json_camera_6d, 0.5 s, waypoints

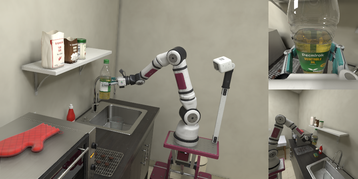R -207 -46 1805, -99 11 -1, -4 -32 95, 78. Camera 953, 8 -95 -31
{"arm": {"position": [-0.207, -0.046, 1.805], "rotation": [-0.099, -0.943, -0.319, -0.040, -0.316, 0.948], "gripper": 0.078}}

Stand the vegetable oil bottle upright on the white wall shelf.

{"arm": {"position": [-0.180, -0.238, 1.828], "rotation": [-0.089, -0.954, -0.287, 0.148, -0.297, 0.943], "gripper": 0.068}}
